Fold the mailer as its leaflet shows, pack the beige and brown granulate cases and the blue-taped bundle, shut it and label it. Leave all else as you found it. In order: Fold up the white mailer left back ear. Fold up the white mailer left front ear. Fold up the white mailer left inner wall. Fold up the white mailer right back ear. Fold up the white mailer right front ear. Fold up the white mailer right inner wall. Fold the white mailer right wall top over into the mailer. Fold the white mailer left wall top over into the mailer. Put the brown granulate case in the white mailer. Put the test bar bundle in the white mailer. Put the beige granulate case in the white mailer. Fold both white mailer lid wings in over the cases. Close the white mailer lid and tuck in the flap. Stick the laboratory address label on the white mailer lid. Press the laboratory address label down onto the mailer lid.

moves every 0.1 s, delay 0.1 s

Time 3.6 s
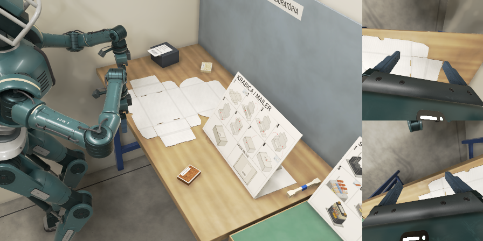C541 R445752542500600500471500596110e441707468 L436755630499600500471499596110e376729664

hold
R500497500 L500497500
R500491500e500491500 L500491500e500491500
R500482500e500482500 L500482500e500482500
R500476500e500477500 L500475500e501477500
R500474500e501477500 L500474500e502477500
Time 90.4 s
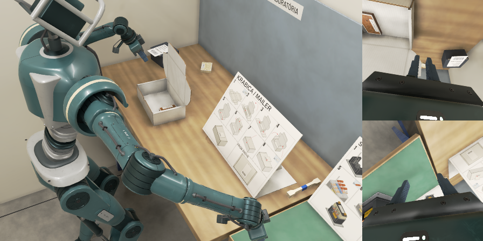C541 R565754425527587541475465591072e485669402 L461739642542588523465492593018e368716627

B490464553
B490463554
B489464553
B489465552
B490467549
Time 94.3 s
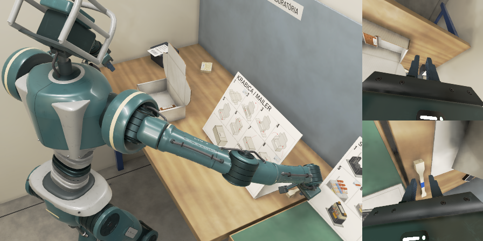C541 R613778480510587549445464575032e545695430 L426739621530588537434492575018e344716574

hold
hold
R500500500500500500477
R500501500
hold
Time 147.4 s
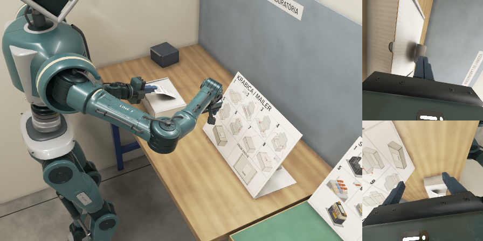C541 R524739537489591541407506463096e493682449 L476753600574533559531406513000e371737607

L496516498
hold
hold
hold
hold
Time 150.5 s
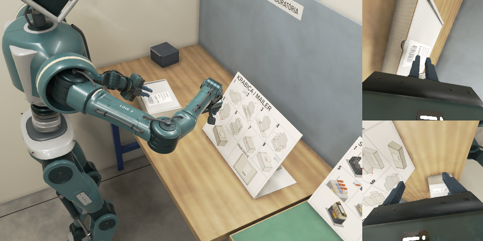C541 R524739537489591541407506463096e493682449 L471756597561566544555425536014e371737606

L505522500495501504500
L500516500
L500504500
L504493501
L509485503
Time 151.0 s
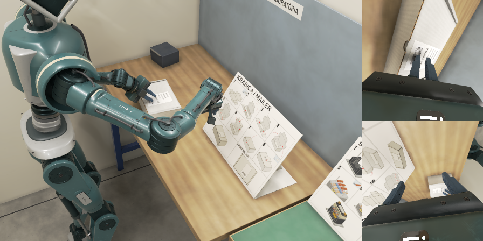C541 R524739537489591541407506463096e493682449 L474763598557573538561432541014e375737606

L518485507
L523495508
L517508506
L507517502
L500514500
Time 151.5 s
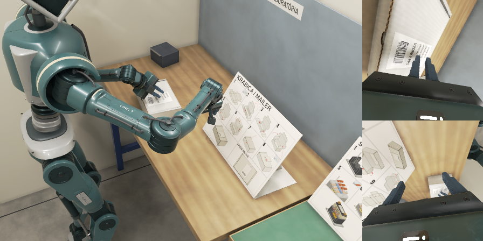C541 R524739537489591541407506463096e493682449 L482761601557573538561432541014e383737606

L500504500
L504493502
L511485504
L520486507
L524495508
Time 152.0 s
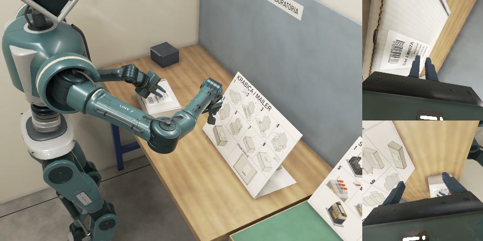C541 R524739537489591541407506463096e493682449 L485759602557573538561432541014e385736606

L517508505
L507517502
L500514500
hold
hold
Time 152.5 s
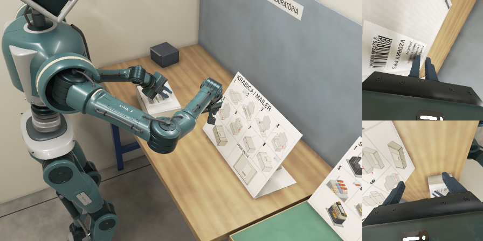C541 R524739537489591541407506463096e493682449 L491762604557573538560431541013e390736606

L499489500499500501526
L497473499
L488459494500500500500
L474456488
L460463481
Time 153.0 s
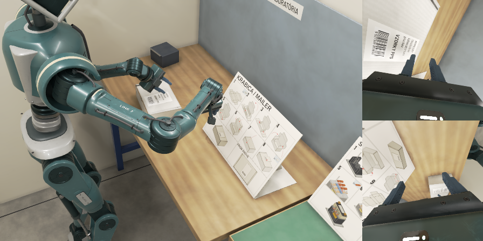C541 R524739537489591541407506463096e493682449 L488750602557573537561432541040e391735607

L451472476
L446477474
L449479476
L467487485
L487496494
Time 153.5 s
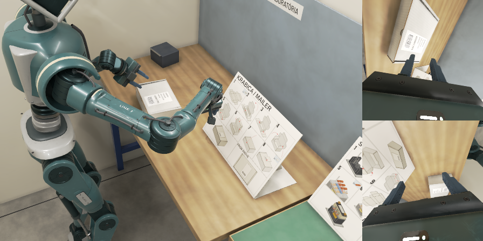C541 R524739537489591541407506462096e493682449 L463736590557573537560432541039e381737605

hold
L500501500
hold
hold
hold
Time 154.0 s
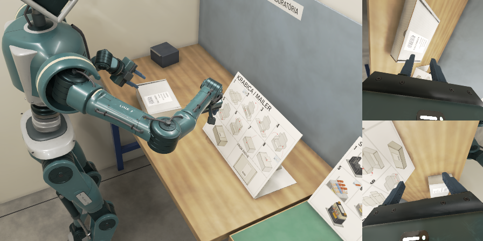C541 R524739537489591541407506463096e493682449 L462735589557573538561432541039e380738604

hold
hold
hold
hold
hold
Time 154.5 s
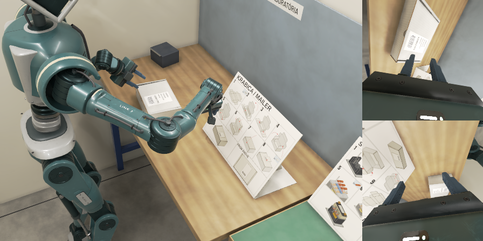C541 R524739537489591541407506463096e493682449 L462736589557573538561432541039e380738604

done
